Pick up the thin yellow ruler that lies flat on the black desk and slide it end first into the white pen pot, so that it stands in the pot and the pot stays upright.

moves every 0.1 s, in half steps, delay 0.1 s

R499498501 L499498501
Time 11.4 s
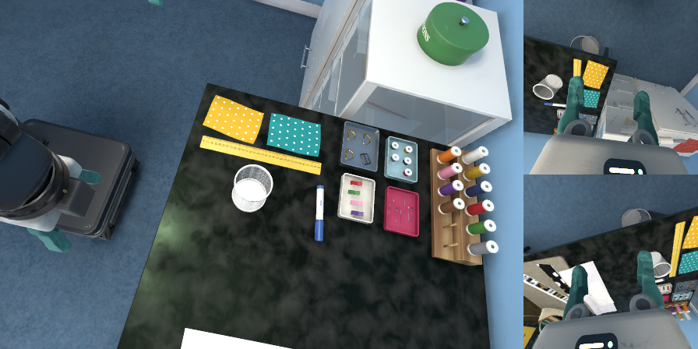C567 R455599273500600500520500598072e389509296 L471595372500600500520500598072e403506386

R499502501 L497502500
R499514501e503518500 L497514500e503518500
R497530500e501534499 L497530500e501534499
R497546500e501548499 L499546501e504548499
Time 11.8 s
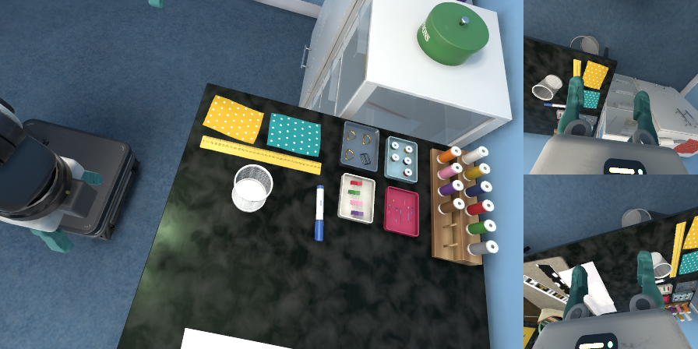C567 R455603273500600500520500598072e390512296 L471598372500600500520500598072e403509386

R497556500e504552499 L499556501e507552499
R499556501e506552500 L499556501e507552499
R499546501e503548500 L497546500e503548500
R499540501e500546500 L497540500e500546500
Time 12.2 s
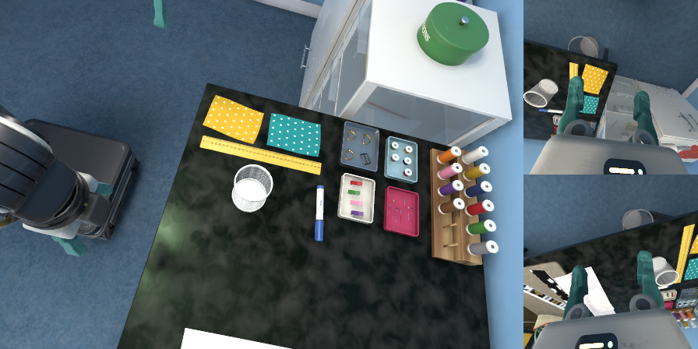C567 R455613273500600500520500598072e390522296 L471609372500600500520500598072e404518386

R496540501e500546500 L497540500e500546500
R497544500e501546499 L499544501e501548499
R499542501e501546499 L499542501e501546499
R499538501e500546500 L499540501e500544500
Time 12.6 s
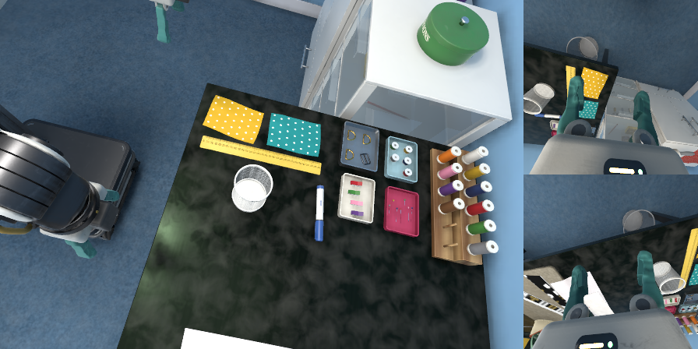C567 R455621273500600500520500598072e390529296 L471617372500600500520500598072e404525386

R499530501e497542503 L497530500e496542501
R497516500e499528501 L497516500e499528501
hold
hold
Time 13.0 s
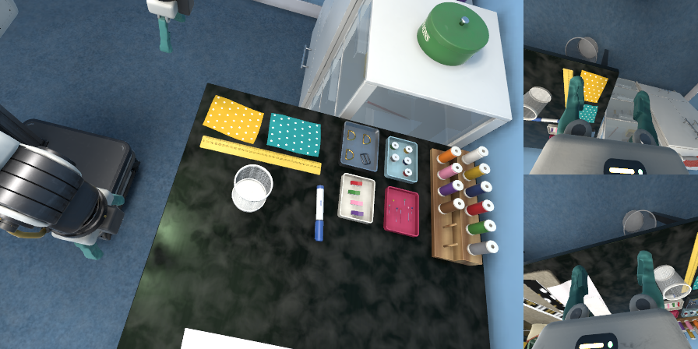C567 R455626273500600500520500598072e389536296 L471622371500600500520500598072e403533386

hold
hold
R499500501
R504500507499500499460
R516502520499500496460
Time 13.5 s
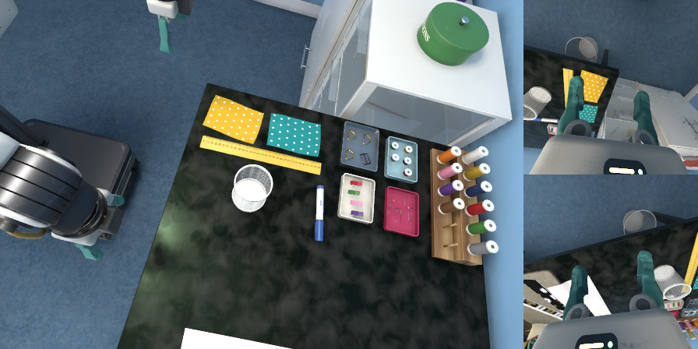C567 R455626273500600500520500598072e390536296 L471622371500600500520500598072e403533386

R535506541499500490460
R557512564498500486500
R575516581496498481500
R579520588495498480460
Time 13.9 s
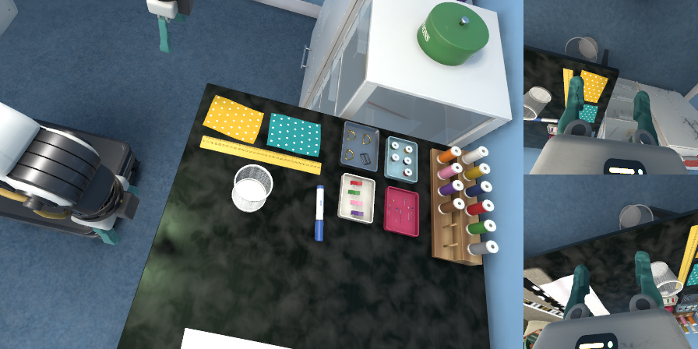C567 R462628280505600499520500598056e392538299 L471622371500600500520500598072e403533386

R580522589497500479481
R580524589497500479500
R580526586497500479500
R580528586497498479500
